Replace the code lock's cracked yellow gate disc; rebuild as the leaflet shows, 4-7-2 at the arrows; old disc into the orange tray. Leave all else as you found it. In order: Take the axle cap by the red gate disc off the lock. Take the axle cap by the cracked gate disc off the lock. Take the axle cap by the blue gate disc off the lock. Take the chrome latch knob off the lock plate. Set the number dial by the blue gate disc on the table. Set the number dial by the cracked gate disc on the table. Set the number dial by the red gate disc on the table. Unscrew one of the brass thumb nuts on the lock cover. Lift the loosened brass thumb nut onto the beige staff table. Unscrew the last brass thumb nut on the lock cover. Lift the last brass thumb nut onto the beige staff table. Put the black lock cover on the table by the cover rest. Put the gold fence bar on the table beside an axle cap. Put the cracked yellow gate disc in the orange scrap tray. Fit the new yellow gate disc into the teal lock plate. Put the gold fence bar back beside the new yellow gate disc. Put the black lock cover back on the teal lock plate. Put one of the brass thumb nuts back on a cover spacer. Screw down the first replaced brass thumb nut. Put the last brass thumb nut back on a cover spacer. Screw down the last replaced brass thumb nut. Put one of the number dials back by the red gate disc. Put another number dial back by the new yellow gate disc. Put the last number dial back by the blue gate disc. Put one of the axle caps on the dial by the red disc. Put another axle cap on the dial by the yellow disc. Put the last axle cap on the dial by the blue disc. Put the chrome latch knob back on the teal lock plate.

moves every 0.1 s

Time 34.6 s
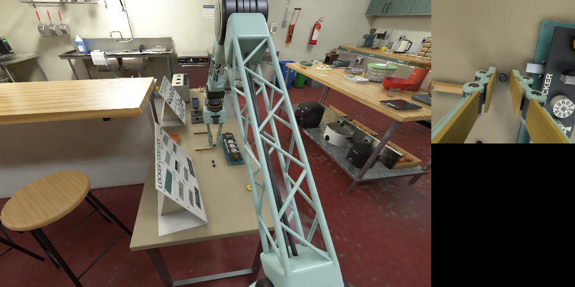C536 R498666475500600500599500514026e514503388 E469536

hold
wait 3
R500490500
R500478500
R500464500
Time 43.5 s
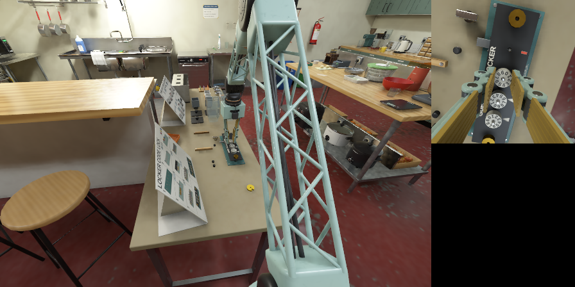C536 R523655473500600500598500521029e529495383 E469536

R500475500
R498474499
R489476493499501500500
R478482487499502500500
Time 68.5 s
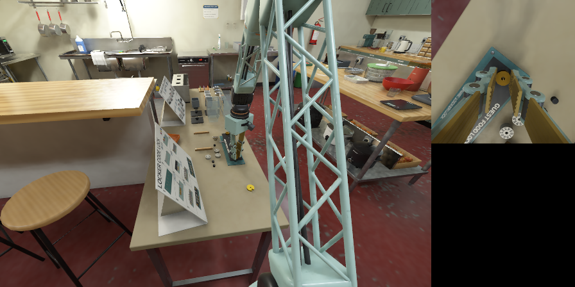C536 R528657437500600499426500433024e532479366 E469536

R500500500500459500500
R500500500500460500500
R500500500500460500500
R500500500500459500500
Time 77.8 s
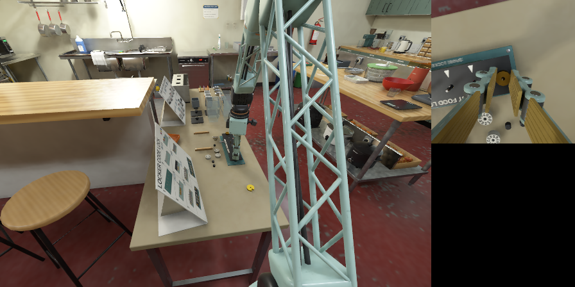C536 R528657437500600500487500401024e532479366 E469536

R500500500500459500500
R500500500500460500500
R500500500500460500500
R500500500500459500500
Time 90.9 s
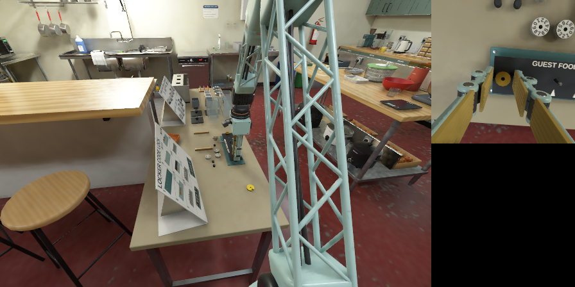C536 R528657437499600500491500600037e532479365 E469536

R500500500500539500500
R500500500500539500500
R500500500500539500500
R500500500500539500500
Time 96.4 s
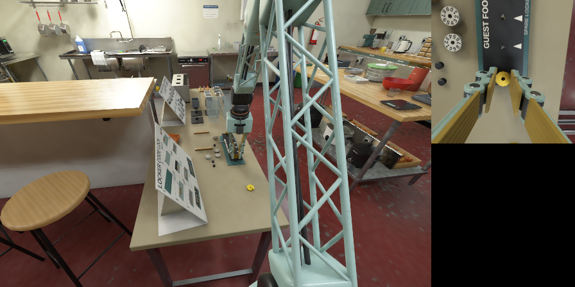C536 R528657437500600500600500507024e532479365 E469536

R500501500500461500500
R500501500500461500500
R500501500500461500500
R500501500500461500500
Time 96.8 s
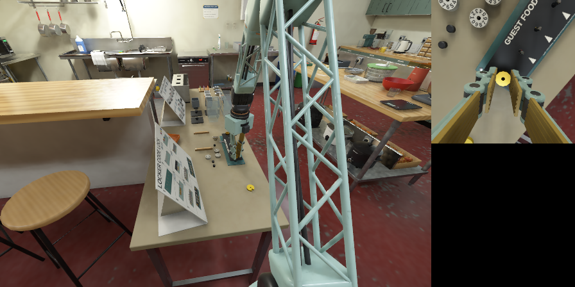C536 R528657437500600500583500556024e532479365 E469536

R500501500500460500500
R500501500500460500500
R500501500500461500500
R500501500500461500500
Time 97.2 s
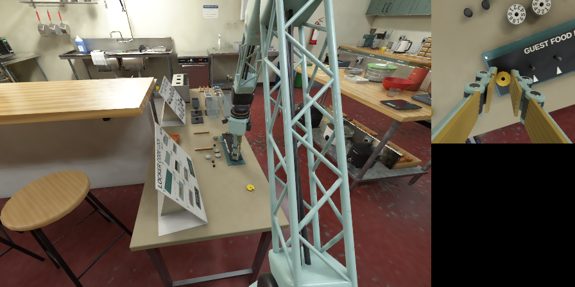C536 R528657437500600500535500594024e532479365 E469536

R500501500500461500500
R500501500500461500500
R500501500500461500500
R500501500500461500500
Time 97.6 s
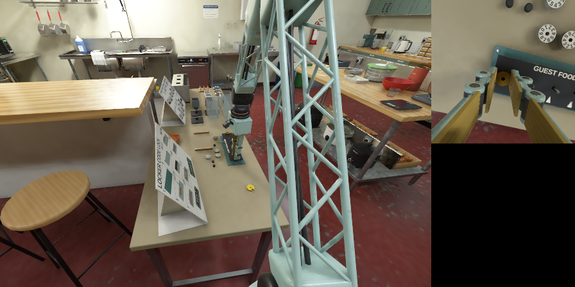C536 R528657437500600500468500595024e532479365 E469536

R500501500500461500500
R500501500500461500500
R500501500500460500500
R500500500500470500500
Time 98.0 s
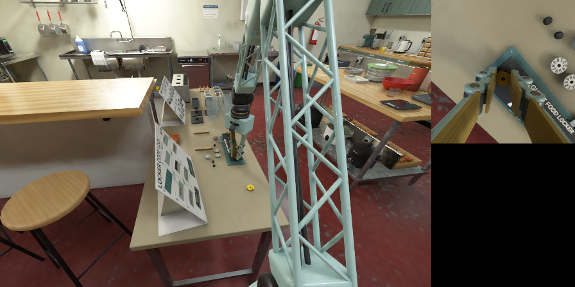C536 R528657437500600500420500560024e532479365 E469536

R500498500500486500500
R500497500
R500497500
hold
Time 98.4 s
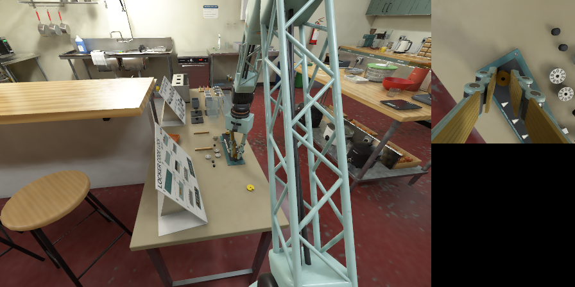C536 R528656437500600500413500549024e532478365 E469536

hold
hold
R500498500500516500500
R500495500500532500500
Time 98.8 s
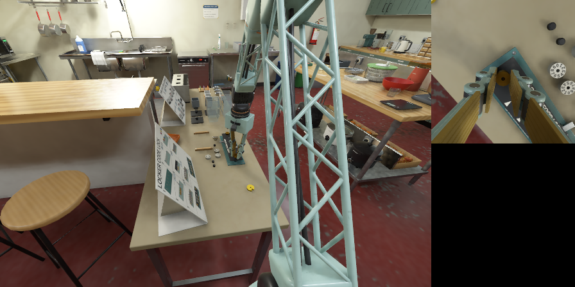C536 R528655437500600500423500564024e532478365 E469536

R500492500500537500500
R500491500500537500500
R500492497500537500500
R501493493500537500500
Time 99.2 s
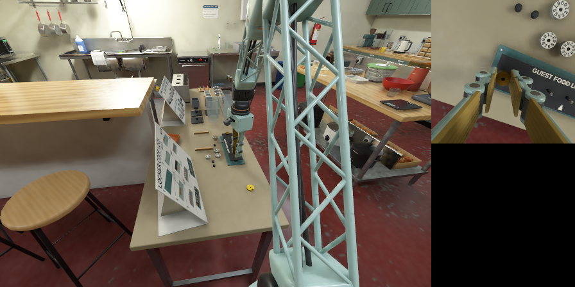C536 R528652436500600501470499595024e532476362 E469536

R502495488500537500500
R503496485500537500500
R503500482499537500500
R504504480499537500500
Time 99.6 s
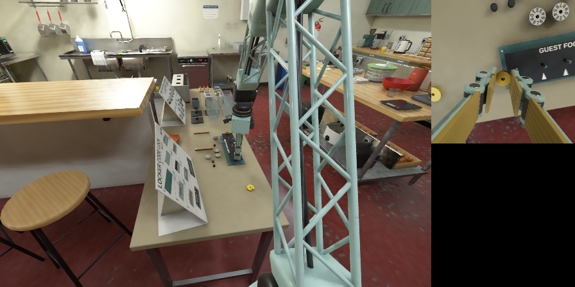C536 R529651429500600501527499596024e533473357 E469536

R503509484499537500500
R502513487499537500500
R501517492499537500500
R501517495499538500500
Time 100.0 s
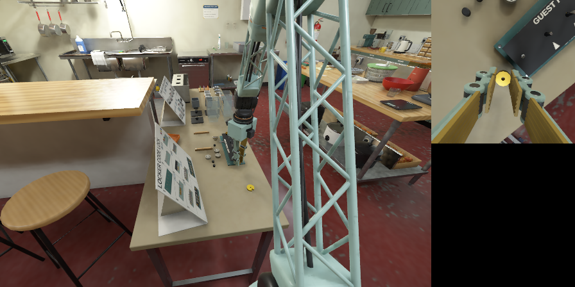C536 R530657424500600500575500566024e533474358 E469536

R501515497500538500500
R501514499500536500500
R500512499500530500500
R500512500500523500500
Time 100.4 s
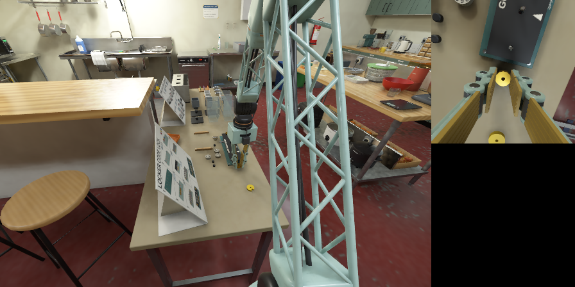C536 R530663424500600500598500522024e533477363 E469536

R500509499500513500500
R500506500
hold
R500501500
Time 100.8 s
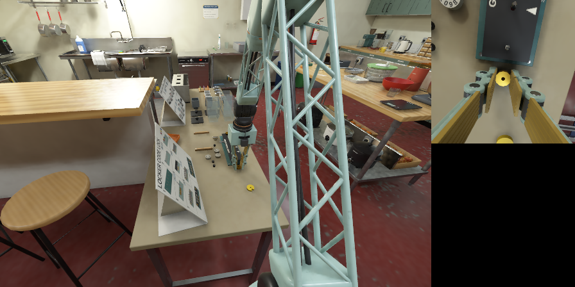C536 R530665424500600500599500514024e533479365 E469536

hold
hold
R500501500500501500515
hold
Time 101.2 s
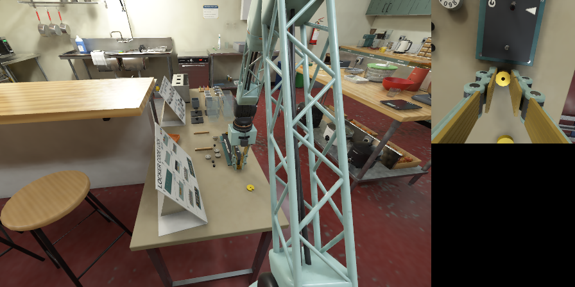C536 R530665424500600500599500513027e533478365 E469536

hold
hold
hold
hold
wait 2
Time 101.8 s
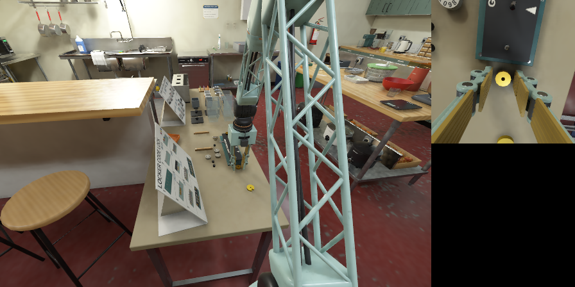C536 R530666424500600500599500513039e533479365 E469536

R500490500500502500500
R500480502500506500500
R498470509500512500500
R497468520500516500500
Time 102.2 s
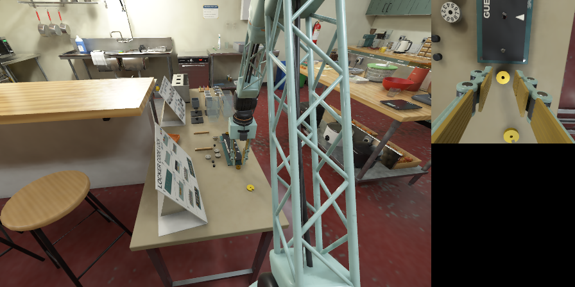C536 R530656426500600501600500500039e533475360 E469536

R495474534499518500500
R493486545499518500500
R492497552499518500500
R492499552500518500500
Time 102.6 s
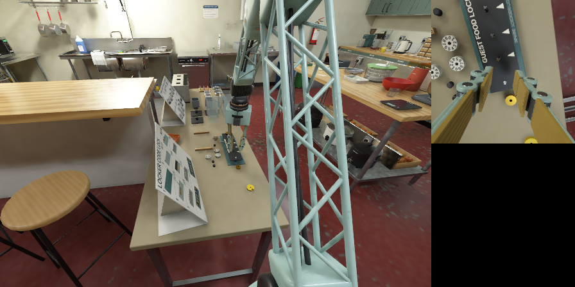C536 R527650446500600499596499473039e532478365 E469536

R492502553501518500500
R491502552502519500500
R492501552502519500500
R492502553502518500500
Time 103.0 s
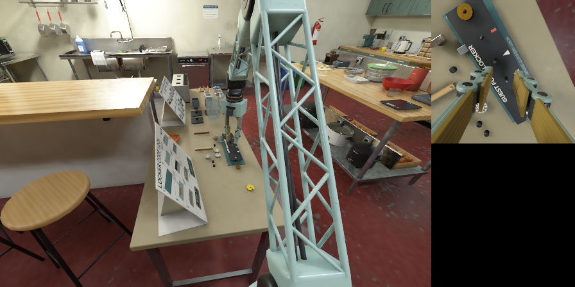C536 R524650469501600498585498447039e530489377 E469536

R492503553503518500500
R492502552503518500500
R493502548502518500500
R494505543502518500500
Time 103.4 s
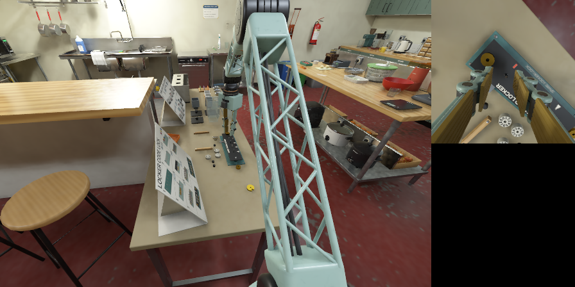C536 R521650490501600497567497426039e528503390 E469536

R495508531503518500500
R497509519503517500500
R498506509503511500500
hold
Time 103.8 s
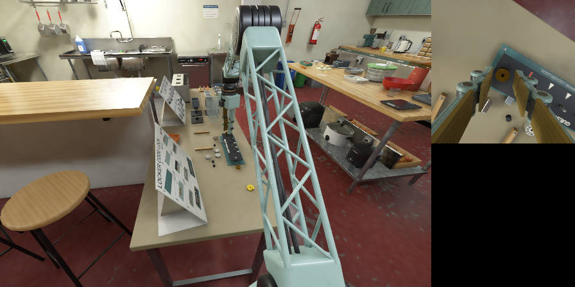C536 R520653497501600498550498414039e527511396 E469536

R500500500
hold
R500501500
R500506500
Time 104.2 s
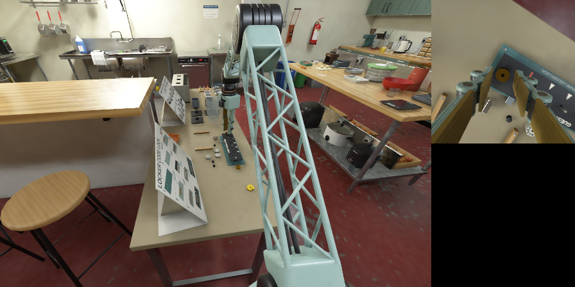C536 R520653497501600500551499414039e527510395 E469536

R501512501
R501512501
R500506500501500501500
hold
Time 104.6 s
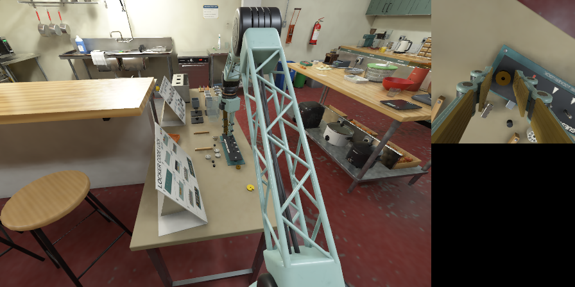C536 R520657498500600500551500414039e527512396 E469536

hold
R500501500
R500500500500500500461
hold
R500500500
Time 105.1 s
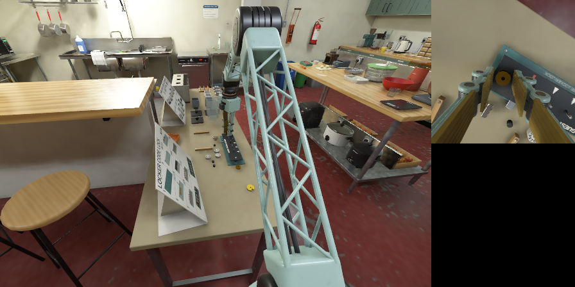C536 R520657498500600500551500414029e527512396 E469536

hold
hold
hold
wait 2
R500500500500483500500
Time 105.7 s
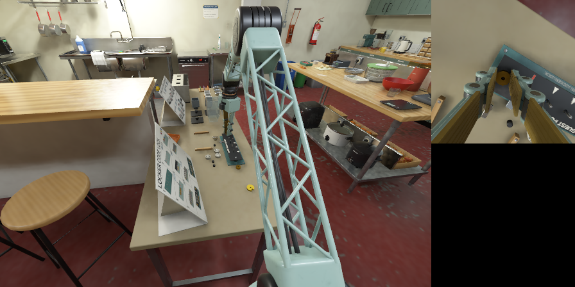C536 R520657498500600500551501414024e527512396 E469536

R500500500500465500500
R500500500500460500500
R500500500500460500500
R500501500500460500500
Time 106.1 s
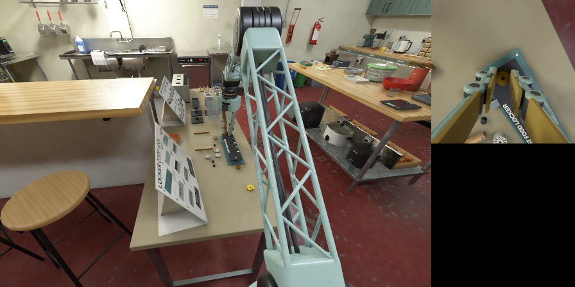C536 R520657498500600500589501455024e527512396 E469536

R501501500500460500500
R501501500500460500500
R500501500500460499500
R500501500500460500500
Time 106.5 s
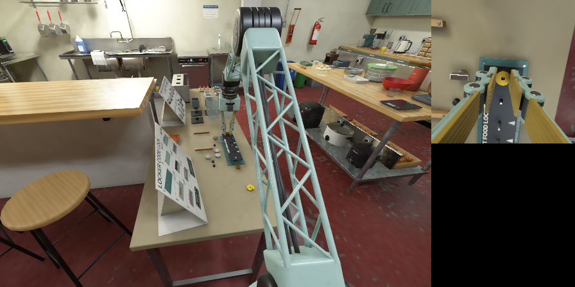C536 R520657498500600500599500515024e527512397 E469536

R500501500500459500500
R501501500500459500500
R501501500500460500500
R501501500500460500500
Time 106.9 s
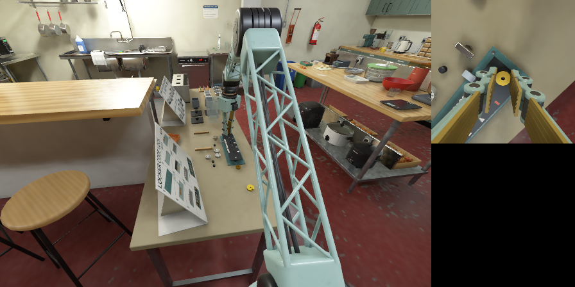C536 R520657498499600500571501570024e528512397 E469536

R501501500500460500500
R501501500501460500500
R501501500501460500500
R501501500500460500500
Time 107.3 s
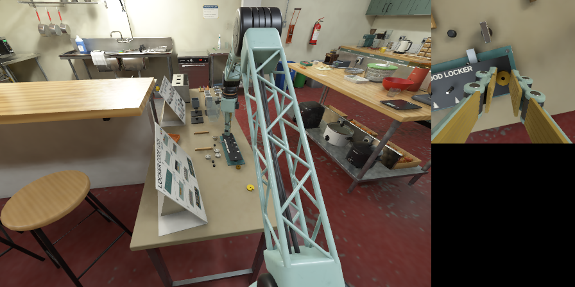C536 R520657498499600500517500599024e528512397 E469536

R501501500500460499500
R501501500500460499500
R501501500500460499500
R501501500500459500500
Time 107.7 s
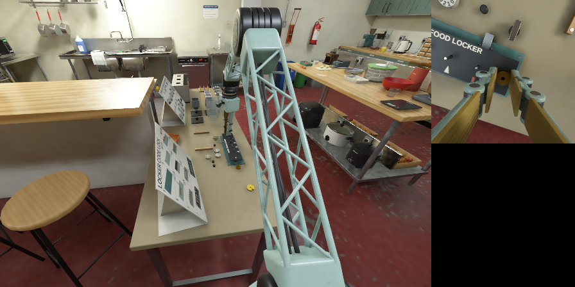C536 R520657498500600500457500590024e527512397 E469536

R501501500500460500500
R501501500500460500500
R501501500501460500500
R501501500501460500500
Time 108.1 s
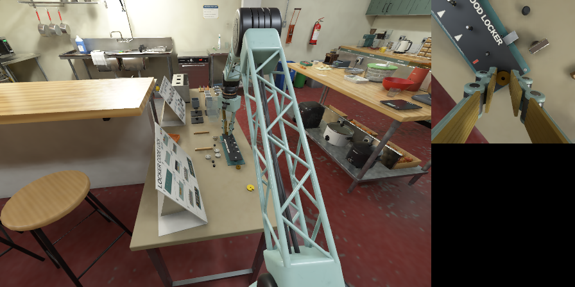C536 R520657498500600500412500548024e527512397 E469536

R501501500500462500513
R501501500500477499500
R501501500500493499500
hold
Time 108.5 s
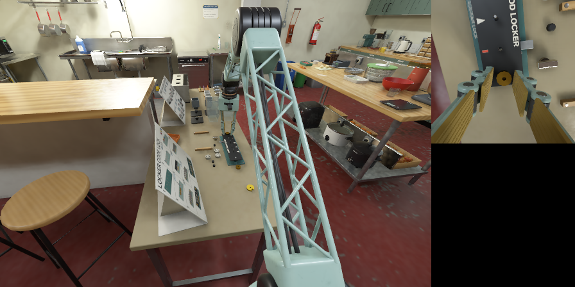C536 R520657498500600500401500513037e527512397 E469536

R500500501500503500500
R499500500500517500500
R500500500500532500500
R500500500500538500500
